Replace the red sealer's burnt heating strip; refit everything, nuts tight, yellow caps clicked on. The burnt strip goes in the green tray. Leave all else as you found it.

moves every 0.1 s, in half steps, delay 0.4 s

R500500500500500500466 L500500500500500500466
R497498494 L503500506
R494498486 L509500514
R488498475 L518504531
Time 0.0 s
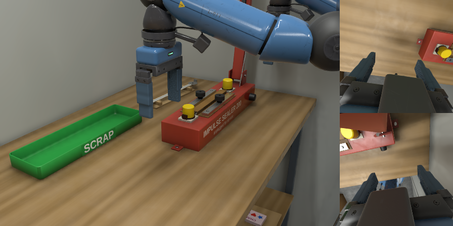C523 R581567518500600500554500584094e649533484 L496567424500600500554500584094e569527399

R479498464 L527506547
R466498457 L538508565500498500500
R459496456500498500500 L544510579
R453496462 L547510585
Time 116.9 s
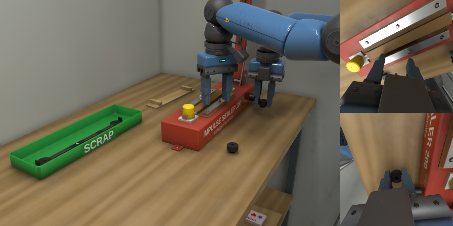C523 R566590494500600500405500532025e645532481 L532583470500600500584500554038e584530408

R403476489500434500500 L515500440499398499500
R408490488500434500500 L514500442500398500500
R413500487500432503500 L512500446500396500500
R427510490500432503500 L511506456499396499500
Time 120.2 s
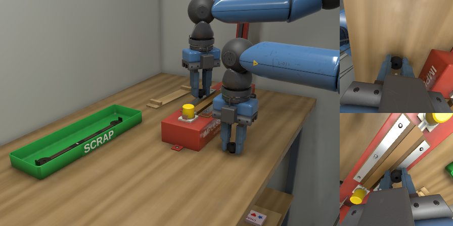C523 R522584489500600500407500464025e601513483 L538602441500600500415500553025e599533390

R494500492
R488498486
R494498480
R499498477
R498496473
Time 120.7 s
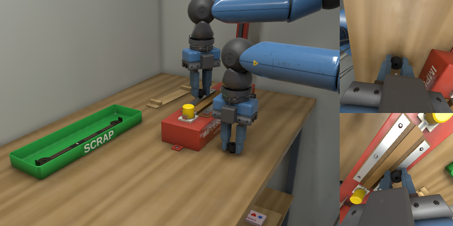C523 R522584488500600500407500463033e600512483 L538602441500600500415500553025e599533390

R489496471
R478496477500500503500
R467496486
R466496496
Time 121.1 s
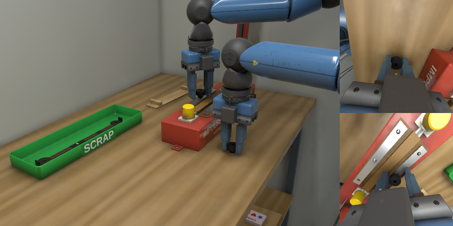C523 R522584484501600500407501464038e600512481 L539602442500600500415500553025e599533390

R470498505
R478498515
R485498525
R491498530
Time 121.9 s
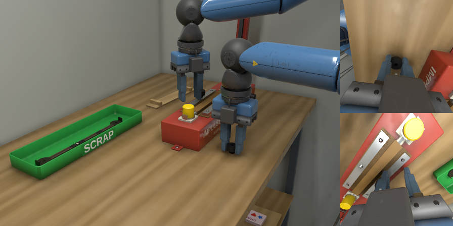C523 R513584483500600499407499464036e590503481 L538602441500600500415500553025e599533390

R512498528
R521498525
R532498516
R535498503
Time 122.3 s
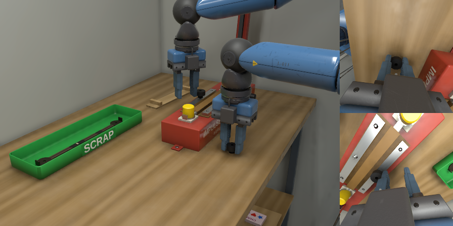C523 R511584488499600500407499464036e588500484 L538602441500600500415500553025e599533390

R535498495
R528498482
R519498471
R510498469
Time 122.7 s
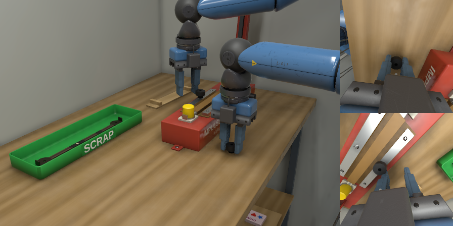C523 R514584493499600500407499464036e594506485 L538602442500600500415501553025e599533390

R506498470
R503498470
R503498473
R496496472
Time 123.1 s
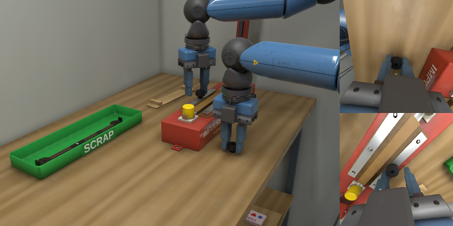C523 R520584490500600501407500463038e599510483 L539602442500600500415500553025e599533390

R489496471
R477496475
R467496486
R465496497
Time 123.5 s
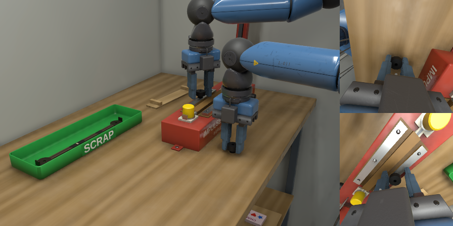C523 R522584484501600501407501464038e600512481 L539602442500600500415500553025e599533390

R469498504
R478498515
R488498524
R492498529
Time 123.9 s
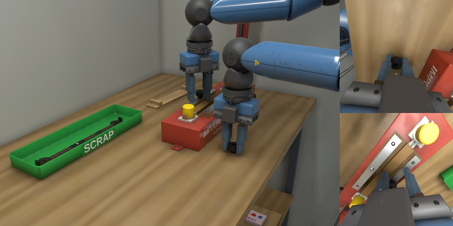C523 R518584480501600500407501464037e595508480 L538602441500600500415500553025e599533390

R495498531
R497498530
R498498531
R504498528
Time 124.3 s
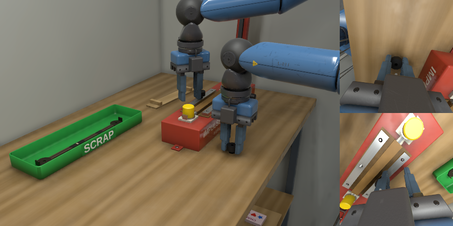C523 R513584482499600499407499464036e591503481 L538602441500600500415500553025e599533390

R511500529
R522500523
R533500514
R537500504
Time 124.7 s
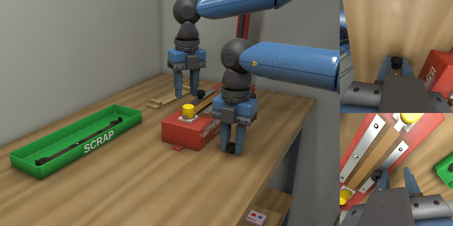C523 R511584488499600499407499464036e588500484 L538602441500600500415500553025e599533390

R535500495
R529500481
R520500470
R512498467
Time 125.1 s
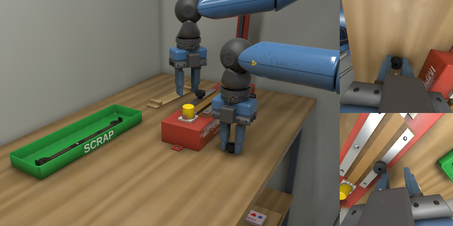C523 R515583493499600500407499464036e594506485 L538602442500600500415500553025e599533390

R508498471499502499462
R508500488
R509500503
R507500507
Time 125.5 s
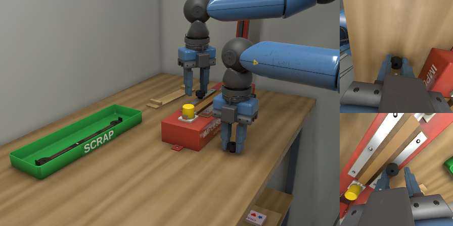C523 R521584489500600501407500463037e599510483 L539602442500600500415500553025e599533390

hold
R500500500
hold
hold
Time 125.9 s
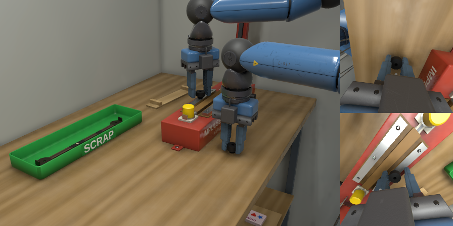C523 R522584488501600500407501464025e601512483 L538602441500600500415500553025e599533390

hold
R500500500500546503500
R499500501500592503500
R500500500500606500500
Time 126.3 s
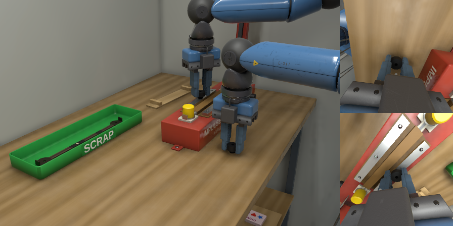C523 R522584488501600500407501464025e601512483 L538602441500600500415500553025e599533390

R500500500500606500500
R501500501500606500500
R501500501501606501500
R501500501501608501500
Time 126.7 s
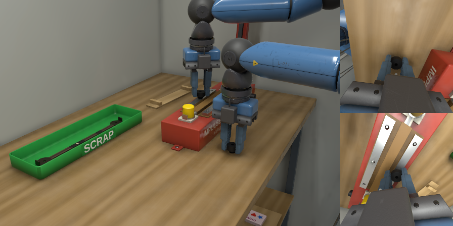C523 R522584488500600500402500518025e601512483 L538602441500600500415500553025e599533390

R503500500500608500500
R503500500500606500500
R503500500500606500500
R503500500501606499500
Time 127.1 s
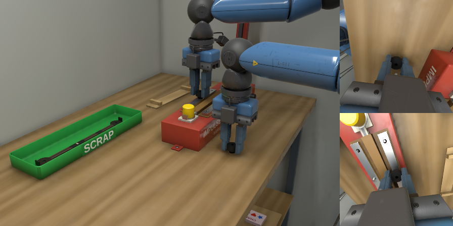C523 R522584488500600500437500578025e601512483 L538602441500600500415500553025e599533390

R504500498501608499500
R504500498501608499500
R503500497501606499500
R503500497501606499500
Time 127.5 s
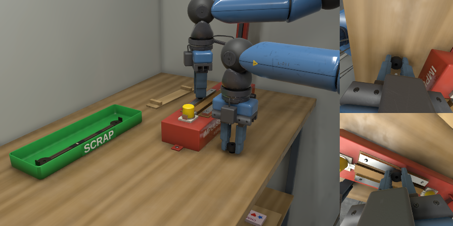C523 R522584489500600500523500597025e601512483 L538602441500600500415500553025e599533390

R503500497500606500500
R503500497501606499500
R501500496501608499500
R501500496500606500500
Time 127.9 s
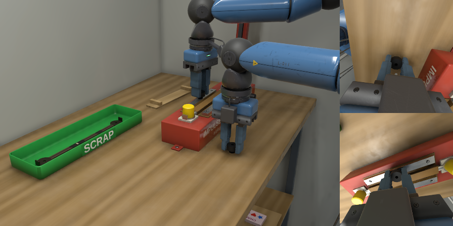C523 R522584489500600500582500558025e601513483 L538602442500600500415500553025e599533390

R501500496500606500500
R500500497500608500500
R500500497500604500500
R500500497500578500500
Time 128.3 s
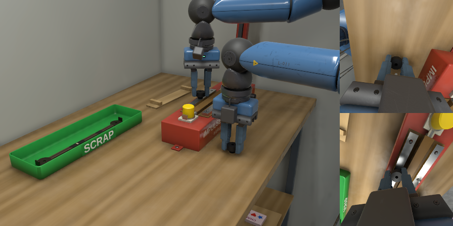C523 R522584489500600500598500480025e601513483 L538602442500600500415500553025e599533390

R500500500500466500500
hold
hold
R500500500500496500500
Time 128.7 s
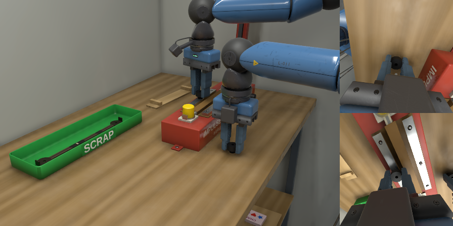C523 R522584489500600500554500416025e601513483 L538602441500600500415500553025e599533390

hold
R500500500500498500512
hold
hold
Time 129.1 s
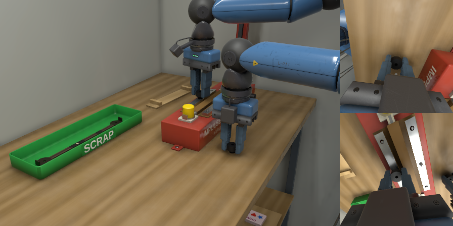C523 R522584489500600500573500432025e601513483 L538602441500600500415500553025e599533390

hold
R500496500
R500490500
R501486499
R501480499
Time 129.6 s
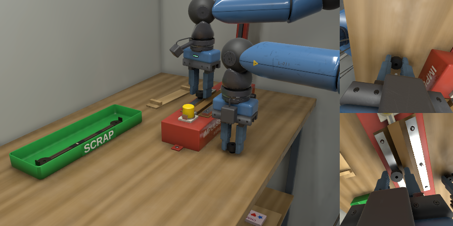C523 R522584489500600500574500432037e601513483 L538602441500600500415500553025e599533390

R507472501500492500533
R517466505500476500500
R539466511500458500500 L500496500
R563468518500438500500 L500486500
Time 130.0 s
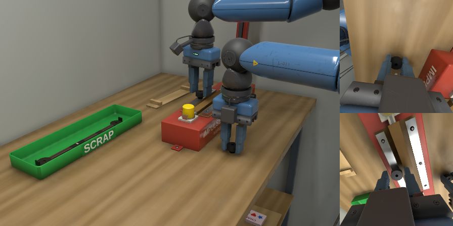C523 R522581489500600500574500433037e602513483 L538602441500600500415500553025e599533390

R587476524500426500500 L502474504500496500500
R607484529500424497500 L500462514500488500500
R620492533500422497500 L498448531500478500500
R621500534500422500500 L496438551500468500500
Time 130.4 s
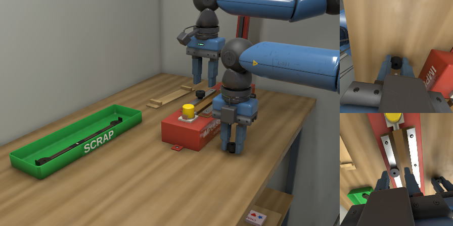C523 R530573491499600500591501459057e611519484 L538601441500600500415500553025e599533390

R621506534500422500500 L494438571500462500500
R617508533500422497500 L490446589500460500500
R604510529500422497500 L489458597499460499500
R584510524501424499500 L491470595499460499500
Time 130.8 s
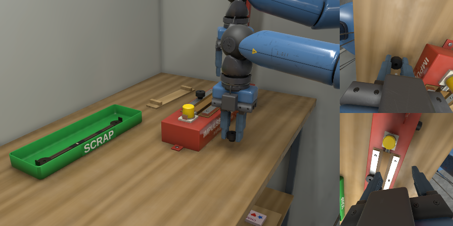C523 R552571497499600500600501509070e633529484 L538592446500600500409500542025e596533393

R562508519501432499500 L492482585500460500500
R537504510501448499500 L494492568503460500500
R520502505501468499500 L496498548503458500500
R507500501501486499500 L497500530501458501500
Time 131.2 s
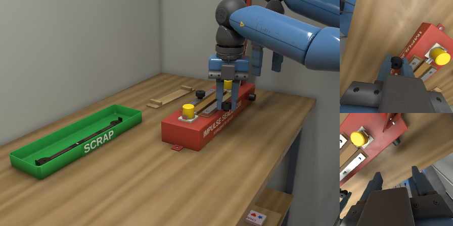C523 R578573504499600500573501569070e653533481 L536580469500600499400500508025e585530407

R501500499 L499502516500464500500
L500508506500474500500
R500500500 L499508501500484500500
hold
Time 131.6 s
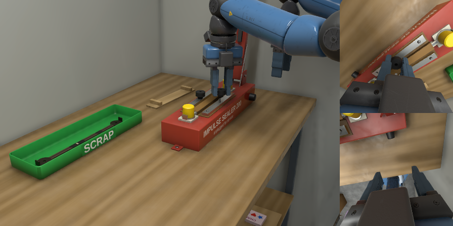C523 R584573506500600500552500586070e657533480 L535579480500600500403500476025e581527415

hold
L501500499
hold
hold
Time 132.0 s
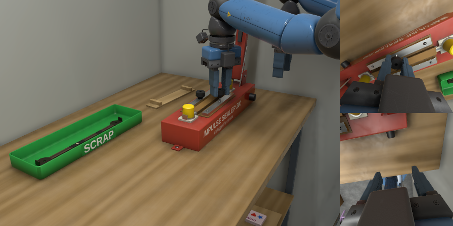C523 R583573505500600501552500586070e657533480 L535581481500600500407500464025e581527416

L500502500
L500506500501500501500
L500510500
L500510500
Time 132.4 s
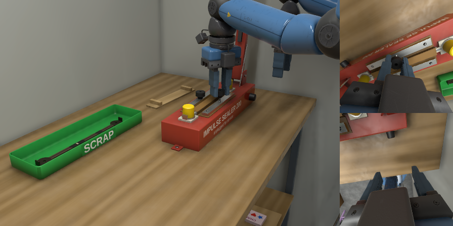C523 R583573505500600501552500586070e657533480 L535581481500600500407500464025e581527416

L500508500
L500510500500508500500
L500508500500548500500
L499500501500592500500
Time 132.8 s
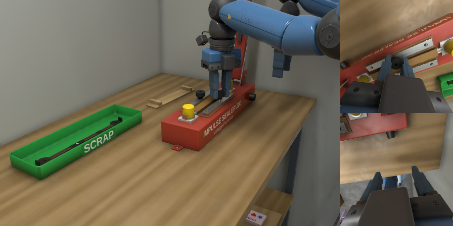C523 R584573505500600501552500586070e657533480 L535582481500600500407500464025e581527416

L499500501500612500500
L499500501500610500500
L499500501500568500500
L499500501500522500500
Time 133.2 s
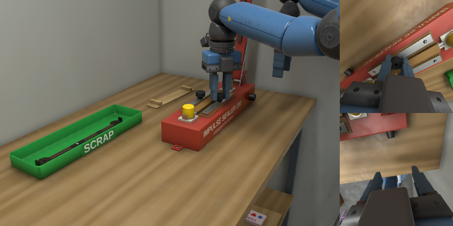C523 R584573505500600501552500586070e657533480 L535584481500600500400500510025e581527416

hold
hold
L499500501500500500512
L500500500
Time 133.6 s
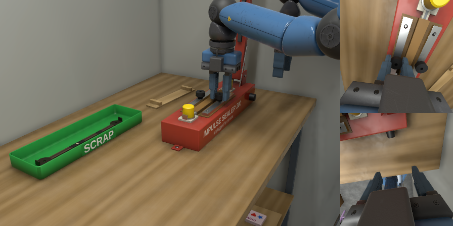C523 R584573505500600501552500586070e657533480 L535584481500600500413500549025e581527416

L507500498
L517498499
L519496506
L517498514
L523500513
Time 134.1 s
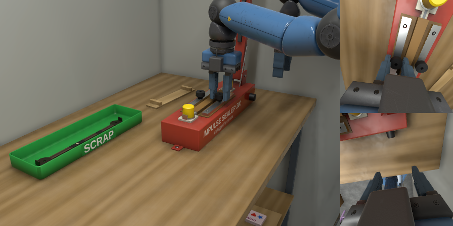C523 R584573505500600501552500586070e657533480 L535584481500600500413500549037e581527415

L527500509
L532500497
L532500486
L526500475
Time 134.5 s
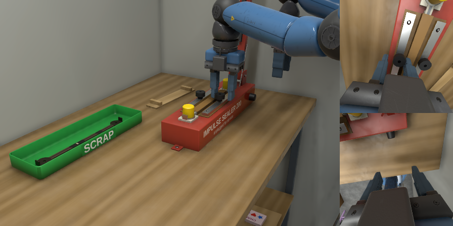C523 R583574505500600501552499586070e657533480 L538583483500600500413499549038e582527416

L516500471
R498498496500500500500 L502500472
L489500471
L482500472
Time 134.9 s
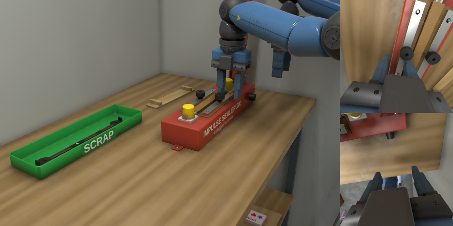C523 R584574506500600500552500586070e657533480 L544583483500600501413500550037e585529414

L478500477
L478500480
L480500481
L474500484
